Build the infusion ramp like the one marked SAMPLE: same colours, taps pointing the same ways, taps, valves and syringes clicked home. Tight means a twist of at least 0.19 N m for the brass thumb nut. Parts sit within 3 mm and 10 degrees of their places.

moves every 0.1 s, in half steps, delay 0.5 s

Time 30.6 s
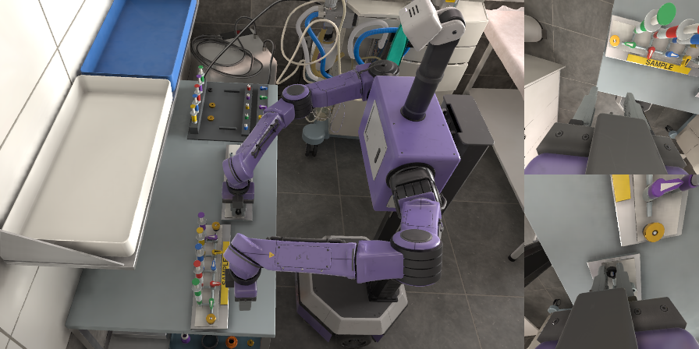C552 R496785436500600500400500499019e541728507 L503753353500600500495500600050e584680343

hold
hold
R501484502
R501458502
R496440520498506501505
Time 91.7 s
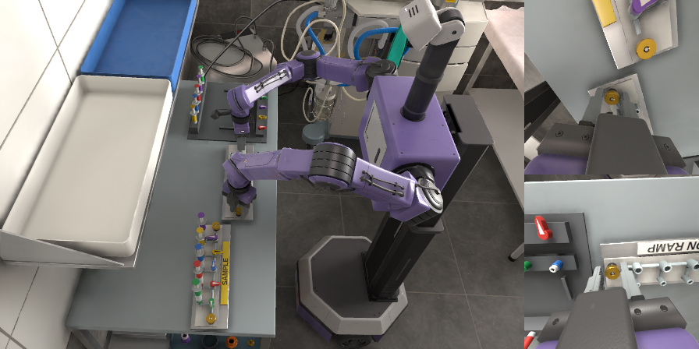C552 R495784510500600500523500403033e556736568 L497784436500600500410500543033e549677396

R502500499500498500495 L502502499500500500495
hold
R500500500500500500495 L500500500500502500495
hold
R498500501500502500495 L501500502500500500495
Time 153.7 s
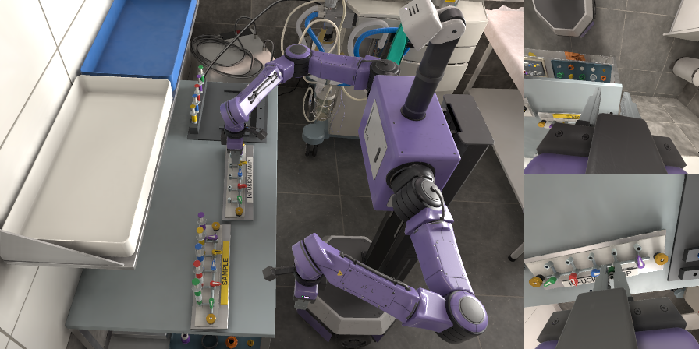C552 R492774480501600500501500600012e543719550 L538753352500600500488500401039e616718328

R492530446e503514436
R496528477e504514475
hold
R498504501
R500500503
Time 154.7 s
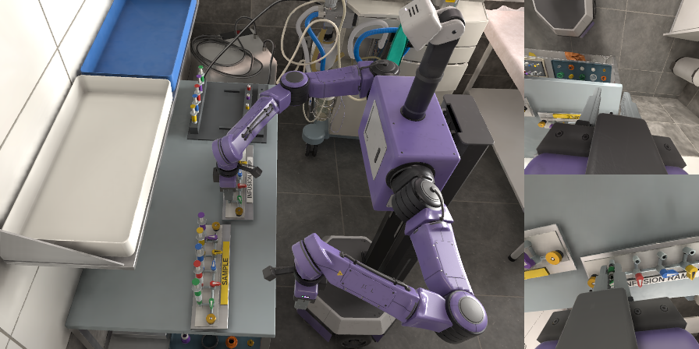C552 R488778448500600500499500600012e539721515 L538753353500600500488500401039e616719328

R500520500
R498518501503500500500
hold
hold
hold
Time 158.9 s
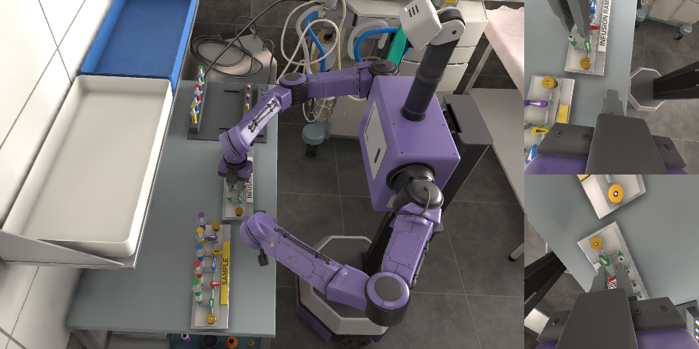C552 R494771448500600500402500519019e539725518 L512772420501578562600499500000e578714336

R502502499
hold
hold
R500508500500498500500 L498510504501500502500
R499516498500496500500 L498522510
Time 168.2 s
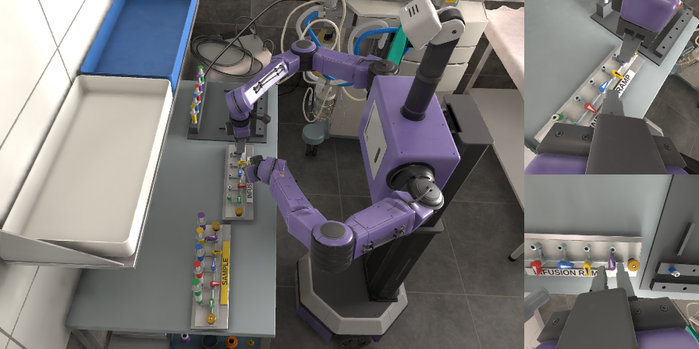C552 R495776498500600500477500597020e549723562 L503771472466571562588500548000e549705363

hold
hold
hold
hold
R503498500
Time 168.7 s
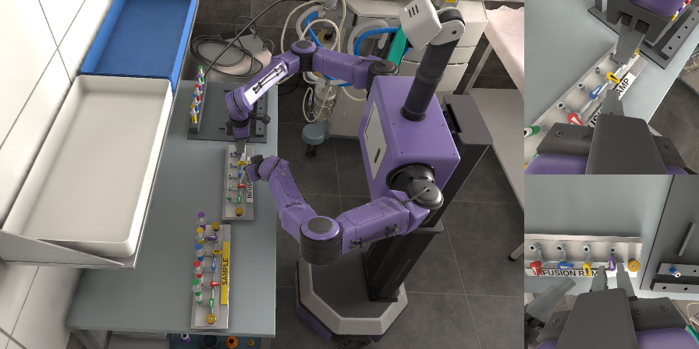C552 R495776498500600500477500597020e549723562 L503779478464571561586500551000e545711369

hold
hold
hold
R501514502500502500500 L498514504
R504526502500504500500 L498526507
R504534502500504500500 L498534507
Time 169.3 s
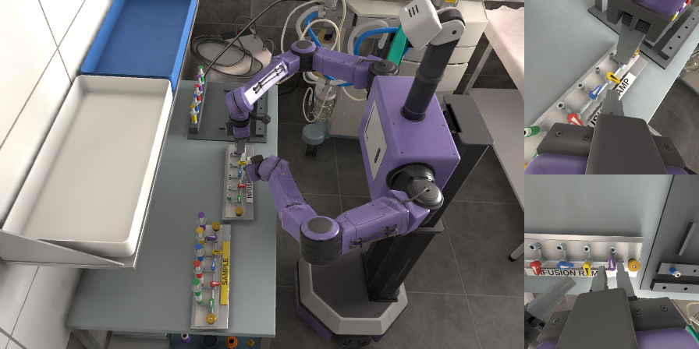C552 R495776498500600500477500597020e549723562 L503779478464571561586500551000e545711369

R501530502 L500528506
R500520500 L500524503
L500522500
hold
L500522500
R496502501500500500480
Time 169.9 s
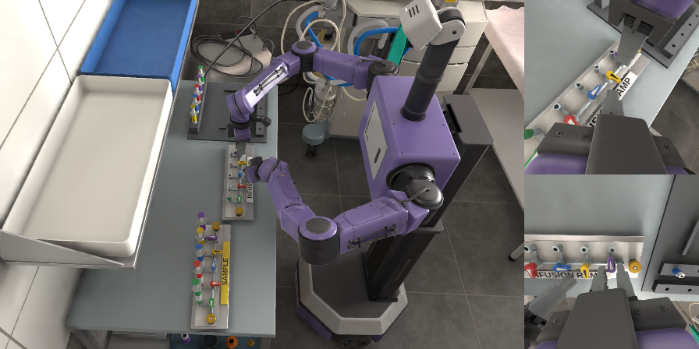C552 R496779498500600500479500598020e549724562 L503783479464571561586500551000e545713370

L499522498
hold
hold
R497498500
R497496500
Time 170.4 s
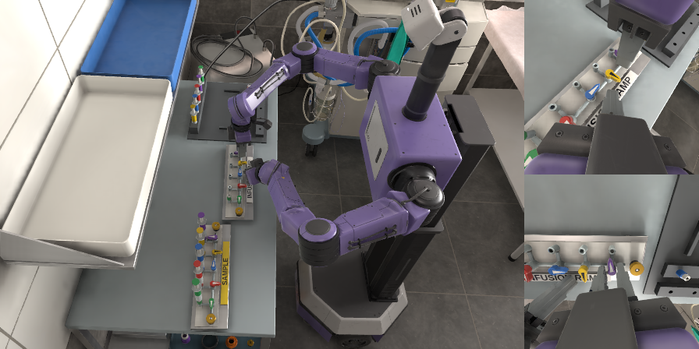C552 R496782498500600500479500598020e550725562 L503784479463569561586501551000e544715370

R497492500
R497488500
R497484500
R497480500
R497478500
R497478500
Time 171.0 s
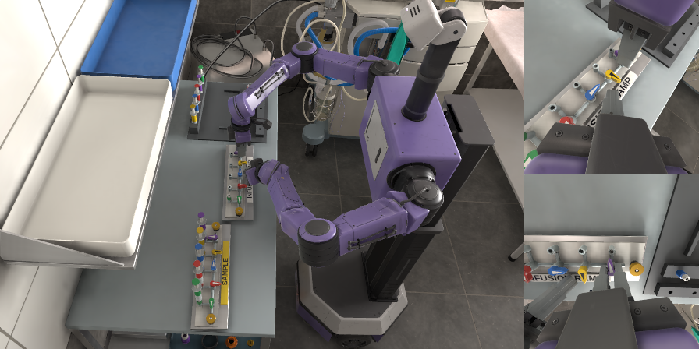C552 R496782498500600500479500598013e550725562 L503784479463569562586501551000e544715370

hold
hold
hold
hold
hold
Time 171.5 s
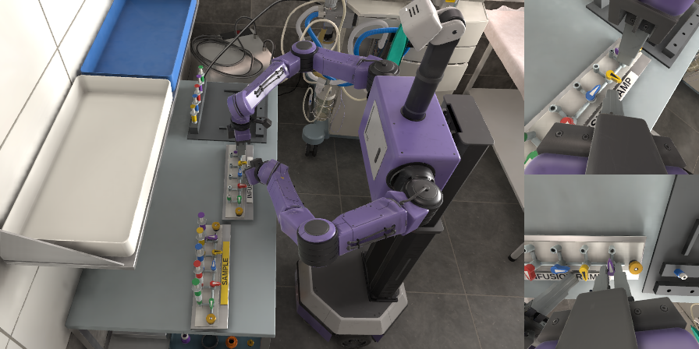C552 R496779498499600500479500598013e549723563 L503784479463569562586501551000e544715370

hold
R493504501
hold
hold
hold
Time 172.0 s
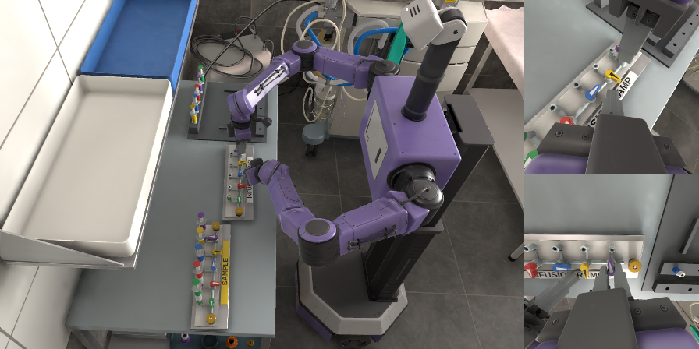C552 R496779498499600500479500598013e549723563 L503784479463569562586501551000e544715370

R497502503500512500500e501504502
R498500501500526500500
R498498501500532500500
R497500500500528500500
R497506500499518498500
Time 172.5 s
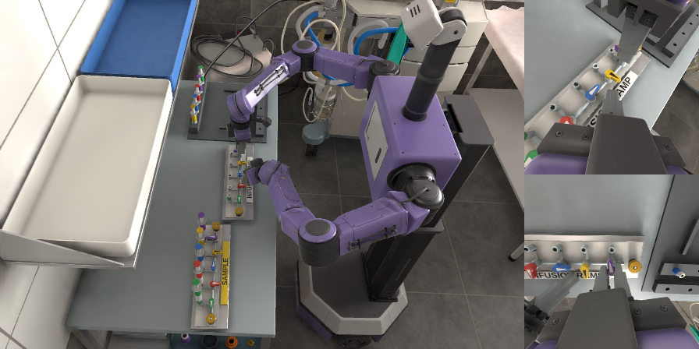C552 R496779498500600500479500598013e549723562 L503784479463569562586501551000e544715370

R497514500
R497522500
R496526501e502516499
R496520501e502516499
hold
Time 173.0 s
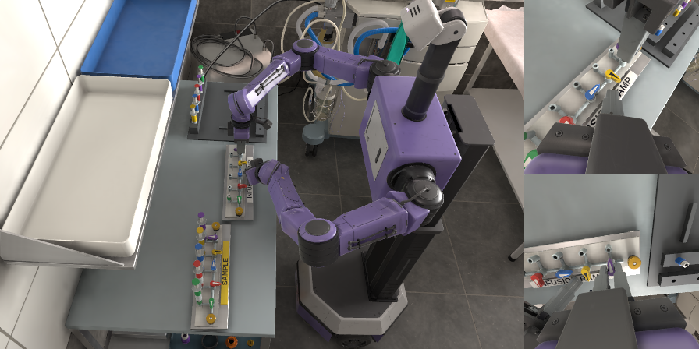C552 R496778498499600500497500600013e549722563 L503784479463569562586501551000e544715370

hold
hold
R497524503
R498538501
R498542501
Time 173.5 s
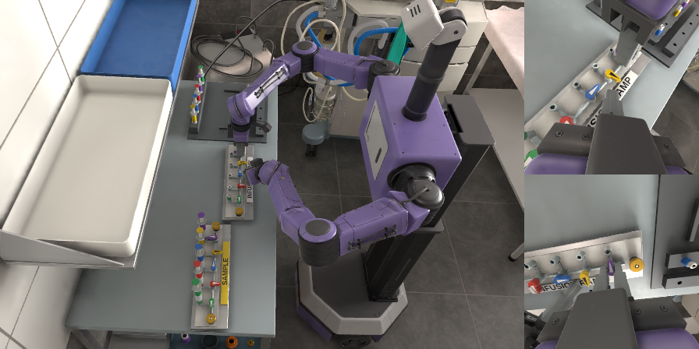C552 R496782498499600500499500600013e550724563 L503784479463569562586501551000e544715370

hold
R497540503
hold
hold
R497536503
R497522503
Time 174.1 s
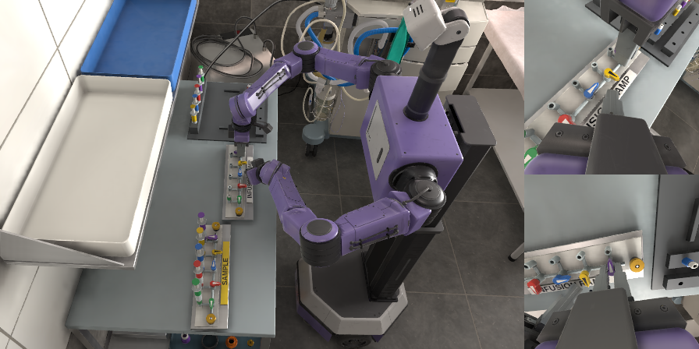C552 R496782498497600500499500600013e550724563 L504784479462569562586501551000e544715370

R497506503
R497504503
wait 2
R496502501
R496500501
hold
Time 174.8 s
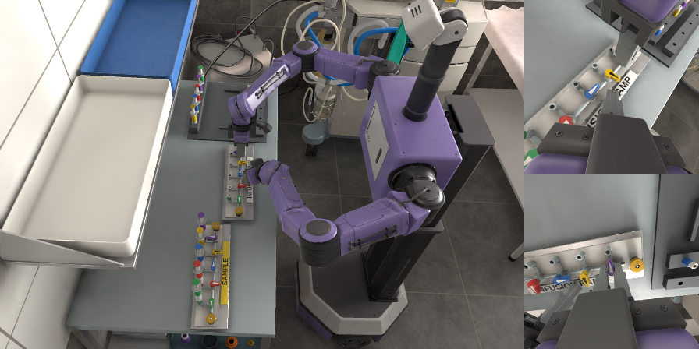C552 R496782498499600500499500600013e550724563 L503784479463569562586501551000e544715370

hold
R496500501502500499510
R497500503502500499509
hold
hold
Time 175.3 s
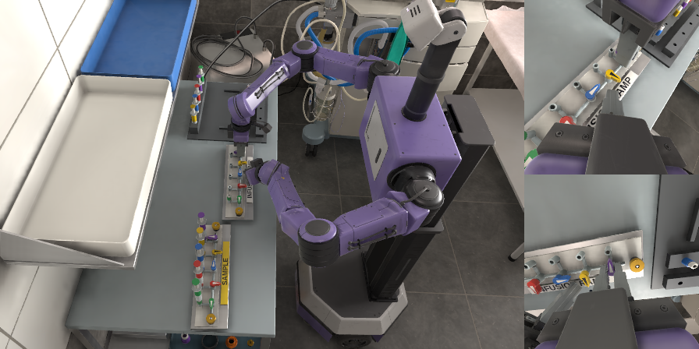C552 R496782498500600500499500600013e550724563 L503784479463569562586501551000e545715370

R497498500 L499520498
R497474503e502492506 L499510498
R496452514500500500506e506482513 L500496497
R500452548e522482534 L502470499
R504468587e540486555 L503442495
R509486617500502500500e554494567 L517420474495500497500
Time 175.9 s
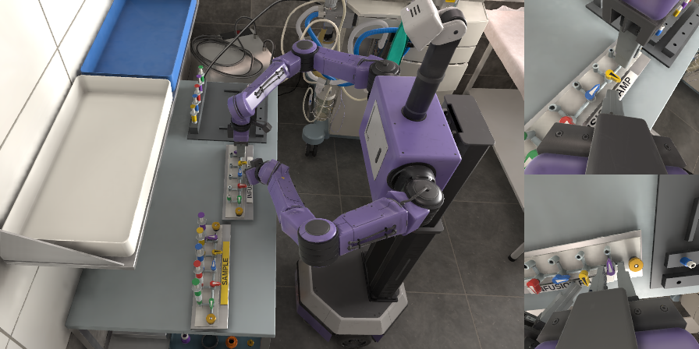C552 R496782498500600500499500600022e549723563 L503784479463569562586501551000e544715370

R512496625e563502569 L533418447489500494538
R510500627e563502562 L541434413485500492500e551434431
R507502624502502499500e562500555 L543456388482500489500e563452421
R507504624e562498549 L541478371481500487500e574474414
R507502624e560498544 L537482366480500486500e581486413
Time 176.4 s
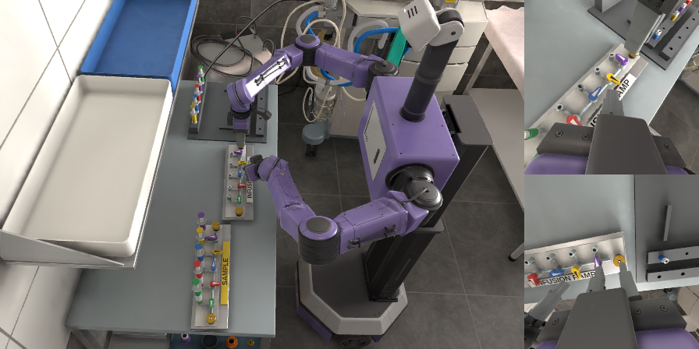C552 R496774508500600500499500600028e553720568 L503778478464571561586500551000e545711370

R509500625500502500500e558496539 L537486366478500487500e585498418
R509500625e557496535 L537486366477500486500
R509500625500502500500e552496529 L536488365477500486500
R507502624e544498523 L534486366480500486500
R507502624502502499500 L533488365480500486500
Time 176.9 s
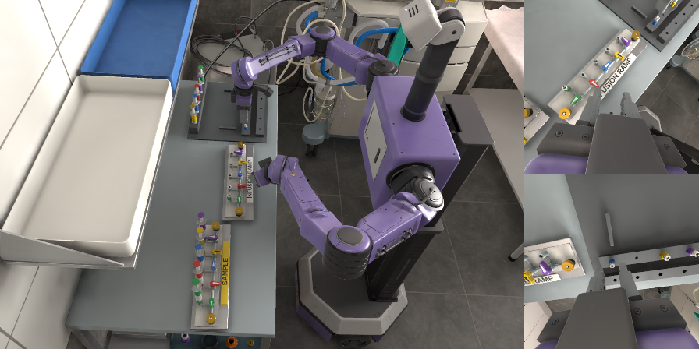C552 R498774536500600500500500600028e567720582 L511766457468580552586501552038e556699355

R507502624 L534486363478500487500
R509500625 L534486363477500486500
R508504618501502502500 L536486365477500486500
R507518593 L536486365477500486500
R503532558 L534486363478500487500
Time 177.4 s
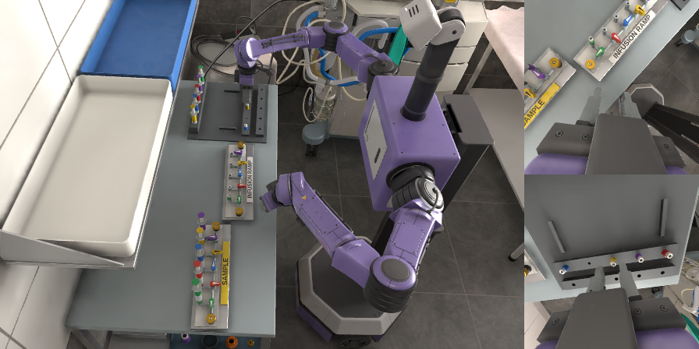C552 R499774565500600500501500600028e579719589 L519762427476589539586500552038e577700338

R502528527 L533486362478500487500
R501514510 L533486362478500487500
L534486363477500486500
L534484363477500486500
L534486366477500486500
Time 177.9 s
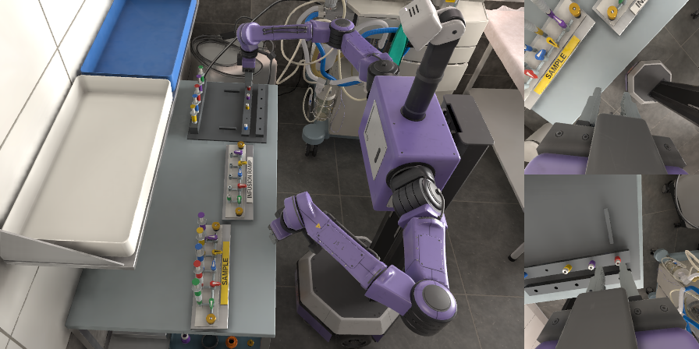C552 R501775590500600500503500600028e585718592 L527759397485596524586500552038e597709330

L531490374478500487500
L524492409484500490500
L513494448
L504496480
hold
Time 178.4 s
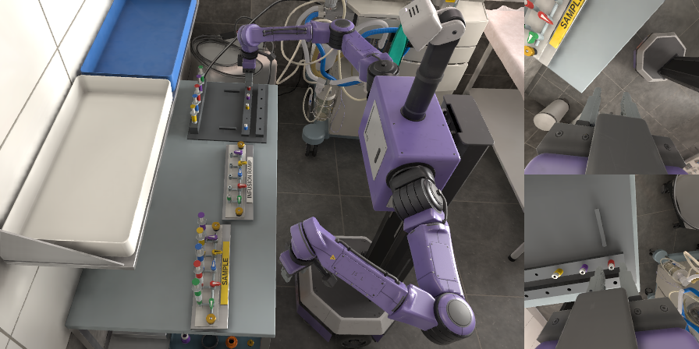C552 R501778592500600500503500600028e585719592 L535755367494599509586500551038e611721328

hold
L502500499
hold
hold
hold
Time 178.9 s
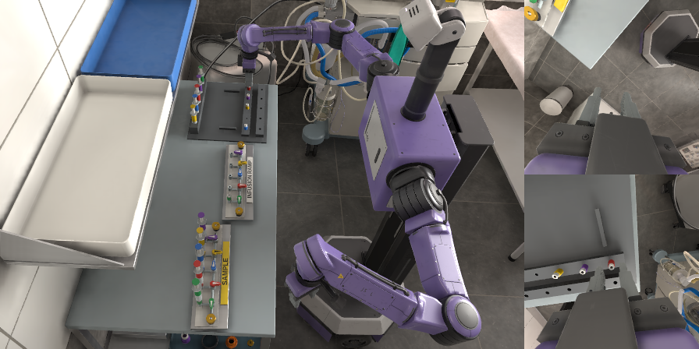C552 R501778592500600500503500600028e585719592 L539754352499600500586500551038e615724329

hold
hold
R502500499
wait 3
R500514500
R500530500499502498500
R500542500
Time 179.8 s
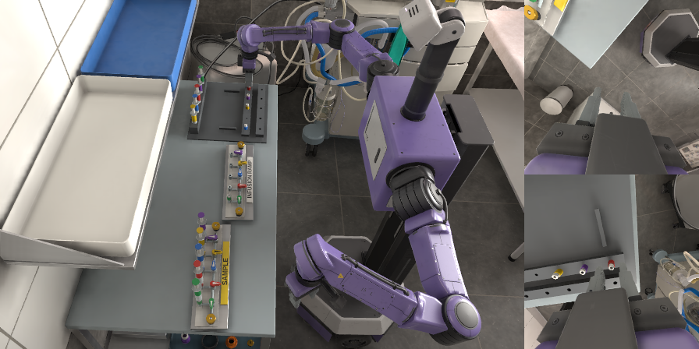C552 R501778592500600500503500600028e585719592 L539754352500600500586500551038e615724329

R498540501
R498528501e497516497
Re499512498
hold
R500500500501500502472
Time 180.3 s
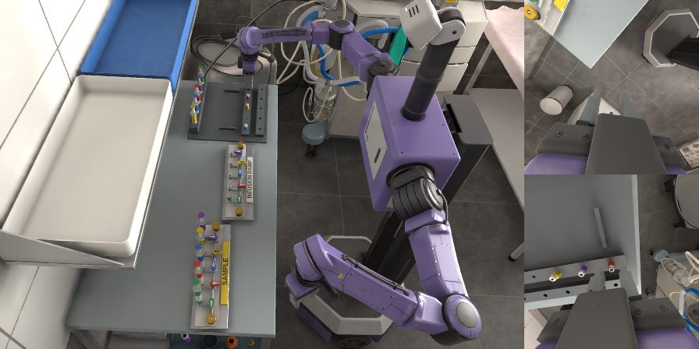C552 R501781592500600500503500600028e585719592 L539754352500600500586500551038e615724329

hold
hold
hold
R500496500
R500478500
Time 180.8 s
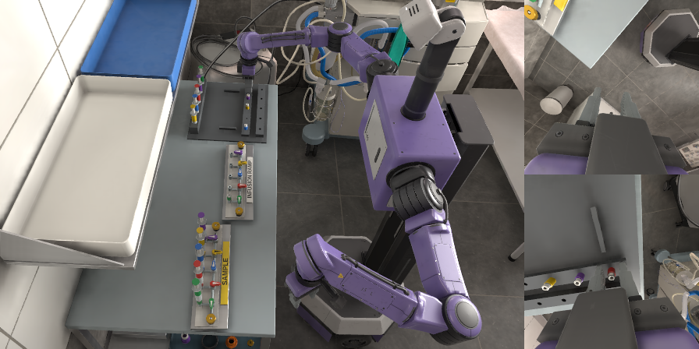C552 R501786592500600500504500600026e584722591 L539754352500600500586500551038e616724329

R499458493
R497442466 L500500500
R493442432
R490460397500498500500
R487480376
R485496367499498498500
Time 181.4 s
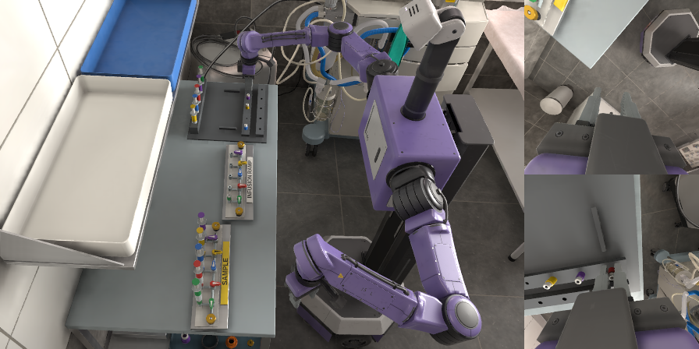C552 R501784592500600500504500600012e585721592 L539754352500600500586500551038e616724329

R485498367e455506479
R486500369499498498500e447510472
R487500367e447510470
R486500366e441506464
R486498366e440504459
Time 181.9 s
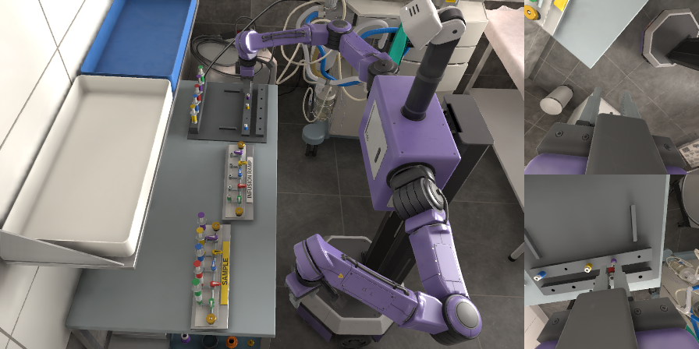C552 R499775573499600501503499600012e582719591 L539754352500600500586500551038e616724329

R485498367498498501500e437506452
R486498369e437504446
R486498369e432500437
R486498369500498500500e434498430 Le504496499
R485498367e437500425
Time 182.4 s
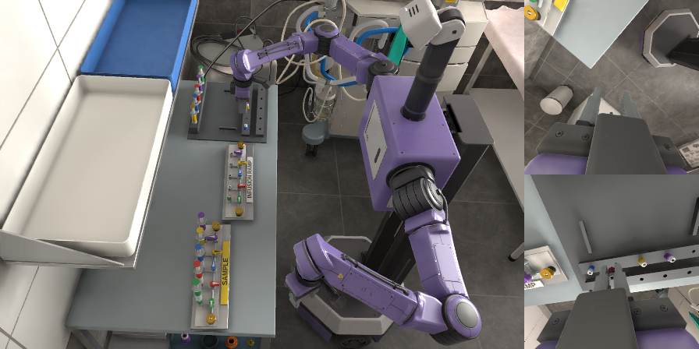C552 R496775543500600500502500600012e571720585 L539754352500600500586500551038e615724329

R486496366e440494420
R486500366e443498411
R486500369e447500403
R485498367498498501500e453498398
R486500369e459500392
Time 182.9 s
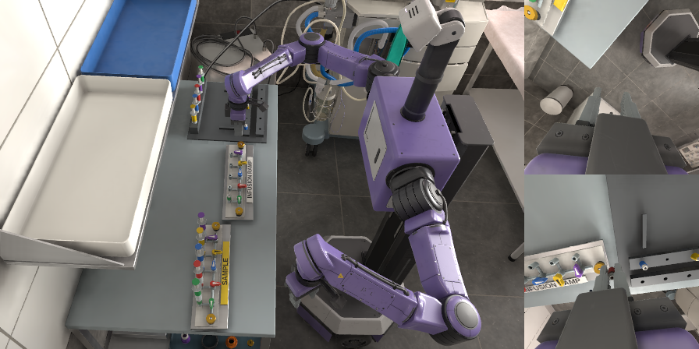C552 R493774514500600500501500600012e556721572 L539754352500600500586500551038e615724329

R486498369e468498390
R487502376e475502386
R489516403
R493530437498498501500
R496530474
